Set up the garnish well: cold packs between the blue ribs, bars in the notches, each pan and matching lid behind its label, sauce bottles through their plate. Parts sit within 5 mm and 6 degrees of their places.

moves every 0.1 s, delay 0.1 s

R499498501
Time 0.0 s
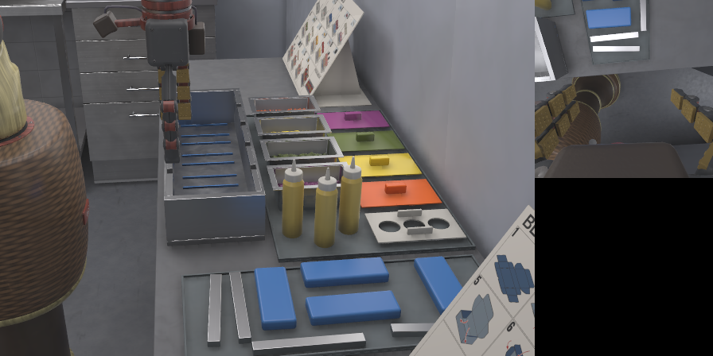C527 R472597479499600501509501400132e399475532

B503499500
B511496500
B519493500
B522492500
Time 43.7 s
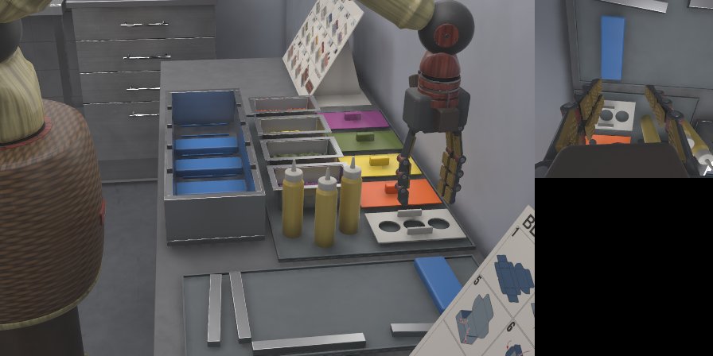C527 R571638512499600500403499478066e474524532

R517543479499508499500
R510544488499504499500
R503537497
R500525501
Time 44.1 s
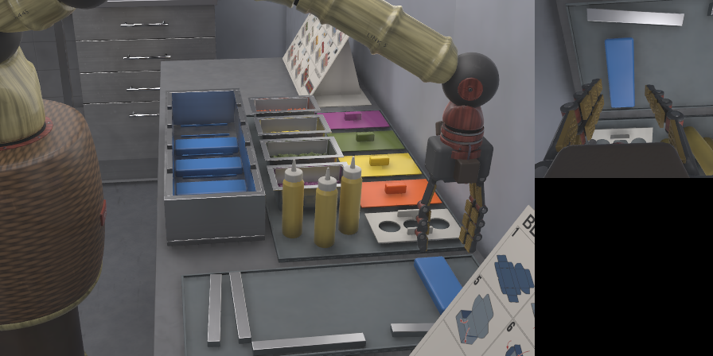C527 R579655503499600500401499487066e482544526

R498512502
hold
hold
hold
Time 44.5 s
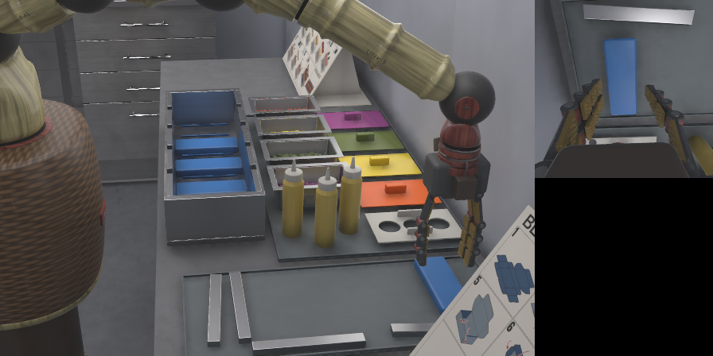C527 R579660503500600500401500487066e483548526

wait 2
R498498503
R498498504
R498498504
hold
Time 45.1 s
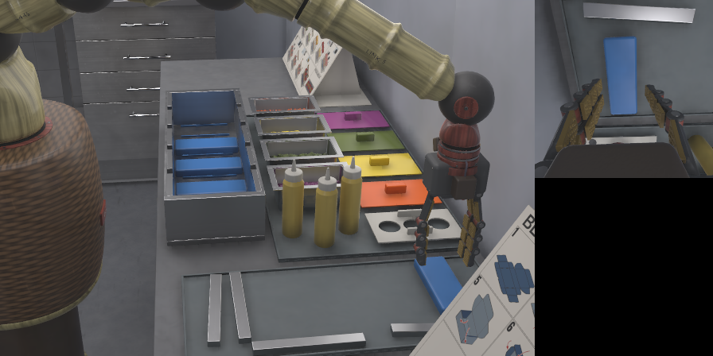C527 R579660504500600500401500487066e483548526

hold
R498499500
R500506498
R501514496
R501523497
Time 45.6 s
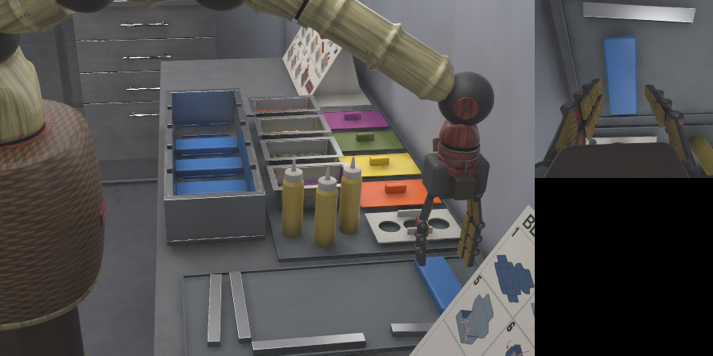C527 R579661504500600500401500487066e484549526

R500524499
R498519501
R498511501
R499503501
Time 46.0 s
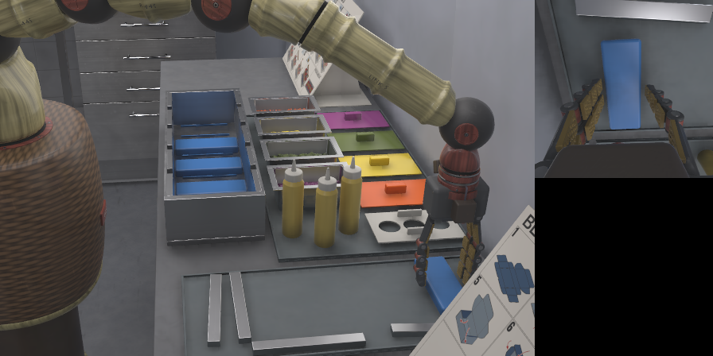C527 R579671503499600500401499487066e485557525

hold
hold
R498499501
hold
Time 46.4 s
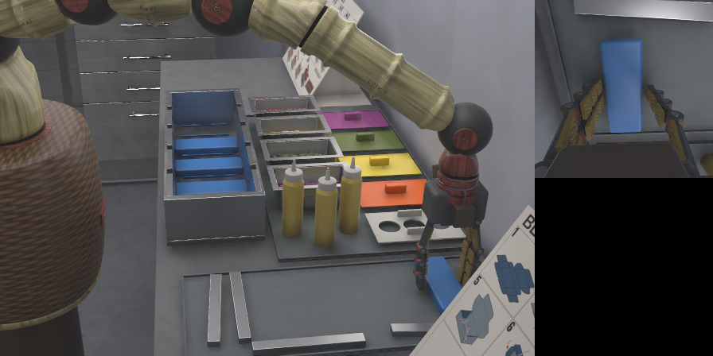C527 R580673503500600500401500487066e486558525

hold
R498497501500500500485
hold
hold
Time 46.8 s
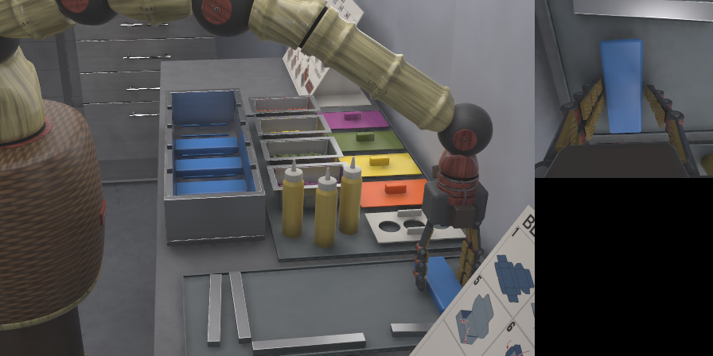C527 R580673503500600500401500487066e486558525

hold
hold
hold
R498498501
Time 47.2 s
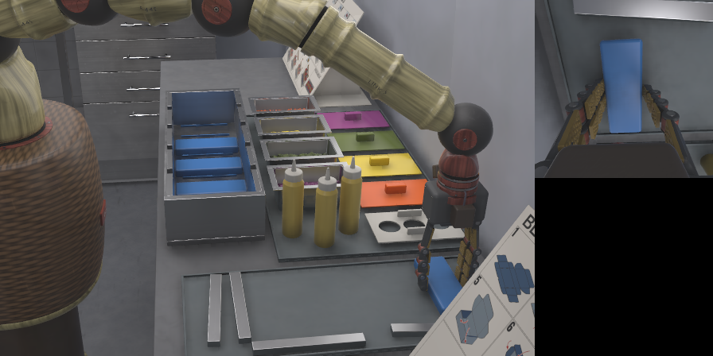C527 R580673503500600500401500487056e486558525

hold
R498496501
R498485501500500500493
R497470502500499499504
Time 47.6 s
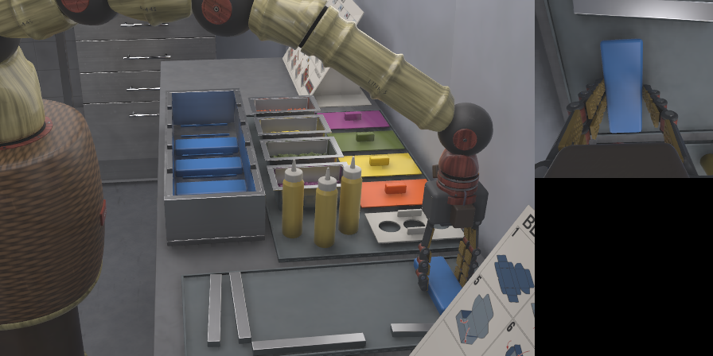C527 R579672503500600500401500487055e486558525

R496452505
R492443510500498500500
R487441516500496501500
R484443521500494501500
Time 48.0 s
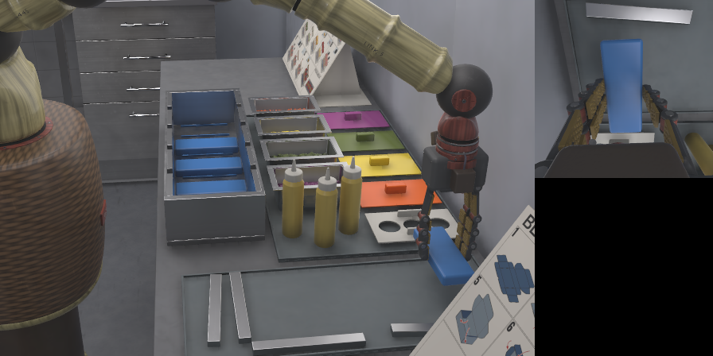C527 R578655505501600500401501484055e482545526

R480449528500493500500
R476454534500491500500
R471462539500490501500
R469466543501488501500
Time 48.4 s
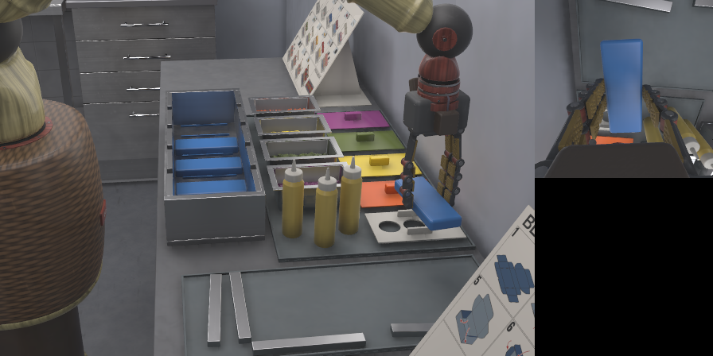C527 R570636516502600500404501474055e474525532

R467474545501488501500
R466478547501487500500
R465484548500487501500
R465487549500487501500
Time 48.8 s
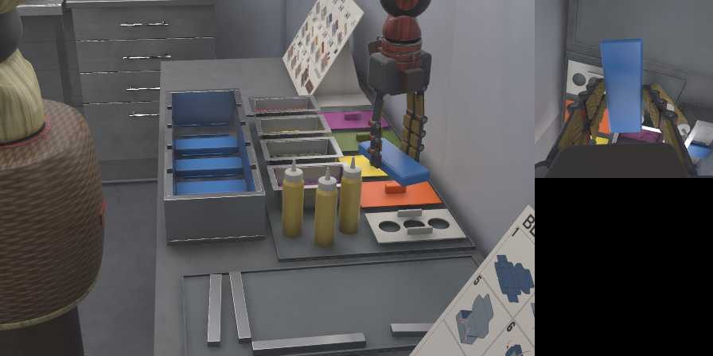C527 R557626534502600501409502458055e463508541

R465491549501486501500
R464493549501486500500
R464495548501486500500
R463498549501487500500
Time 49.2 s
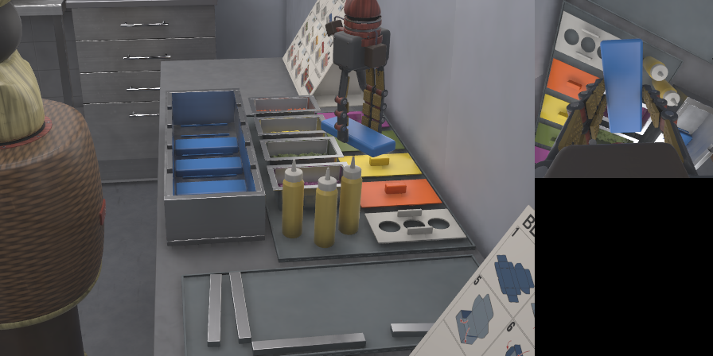C527 R543623553502600501419502441055e453498550

R464500549501487501500
R464501548501486501500
R465500548501486500500
R465500547501486500500
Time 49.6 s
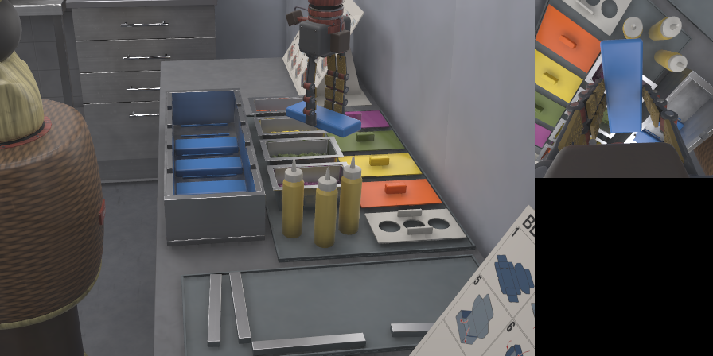C527 R528624573501600502432502427055e444492558

R464500547501487500500
R464500547501487500500
R464501548501487500500
R465500548501486500500
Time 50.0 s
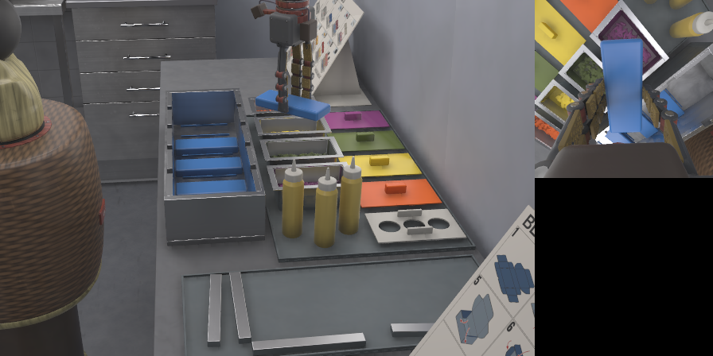C527 R514625592502600502446503416055e435488566

R465500547502486501500
R465500547502486501500
R464502547501487500500
R464502548501487500500
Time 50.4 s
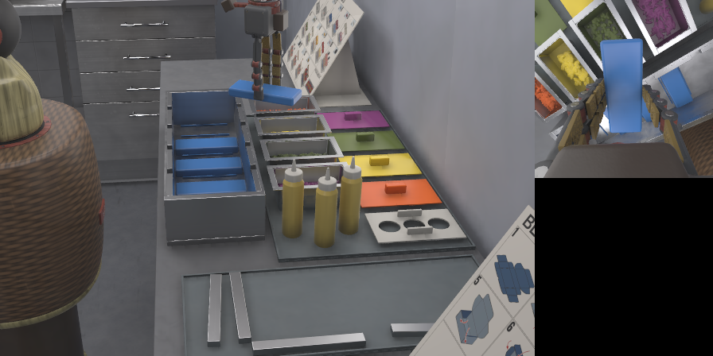C527 R500626611501600503463503407055e429487573

R464503548501487500500
R465503548502487500500
R465504547502487500500
R465505547501486501500
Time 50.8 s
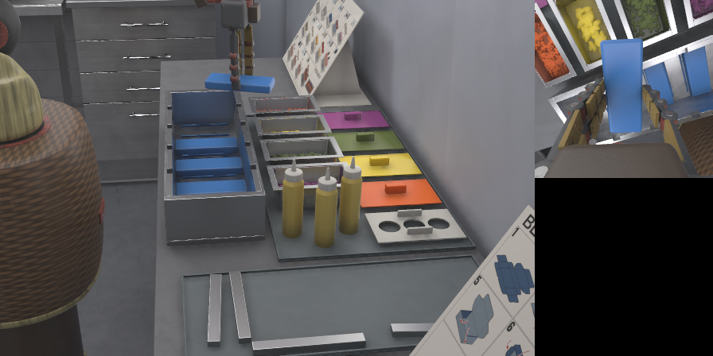C527 R485628631501600504481504402055e423486581

R465506547501486500500
R465509547501487500500
R466513545502488500500
R470517540502489501500
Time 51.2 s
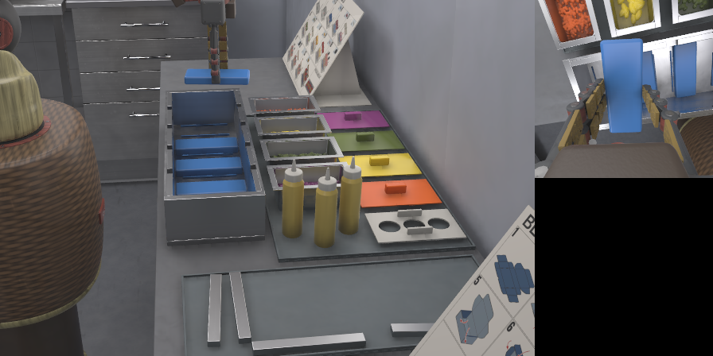C527 R471632649501600504500504400055e419488590

R478520529501491501500
R487520518501495500500
R494516508501498500500
R498510502
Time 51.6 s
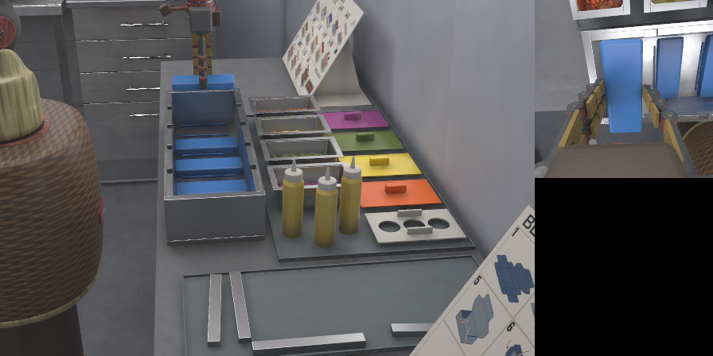C527 R463640660500600504510504401055e418493599

R499506499
R499504498
R499502499
hold
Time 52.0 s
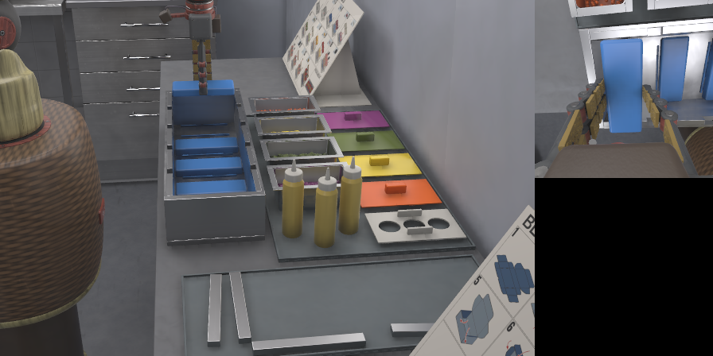C527 R463644661499600505510505401055e420495601

hold
hold
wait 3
R500497497
R500497496
